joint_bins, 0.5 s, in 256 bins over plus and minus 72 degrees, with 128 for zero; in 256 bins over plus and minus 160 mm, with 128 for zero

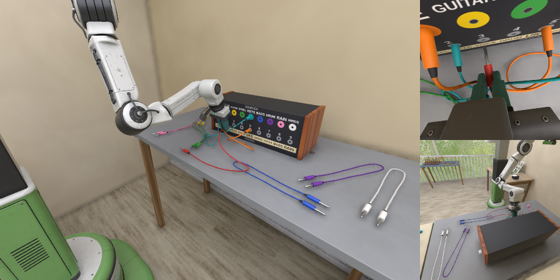R joints 115 32 -110 117 27 -78 9, 711 -238 919, 41 -2 -91, -6 -100 0, 13. Torso joints 600. Base. Camera 4 -770 1289, 67 60 -45, 66 -75 -3

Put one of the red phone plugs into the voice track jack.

122 128 132 125 128 128 129 1 128 128 128 128
